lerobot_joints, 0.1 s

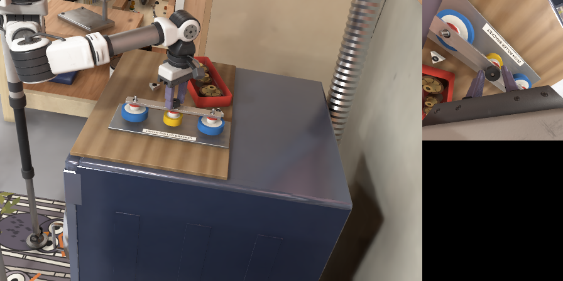R joints 69 101 -78 102 -76 99 70, 707 -142 98, 0 0 -100, -58 -82 0, 37. Torso joints 677. Base. Camera 784 -1221 773, 3 81 -59, 99 7 15
{"j1.pos": 69.2, "j2.pos": 101.4, "j3.pos": -78.0, "j4.pos": 101.6, "j5.pos": -76.1, "j6.pos": 99.4, "j7.pos": 70.0, "grip.pos": 34, "t1.pos": 677.0, "forward.pos": 0.0, "left.pos": 0.0, "turn_left.pos": 0.0}

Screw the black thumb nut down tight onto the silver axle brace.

{"j1.pos": 69.3, "j2.pos": 101.9, "j3.pos": -78.3, "j4.pos": 101.7, "j5.pos": -75.7, "j6.pos": 99.0, "j7.pos": 38.9, "grip.pos": 34, "t1.pos": 676.5, "forward.pos": -0.1, "left.pos": -0.2, "turn_left.pos": 0.0}
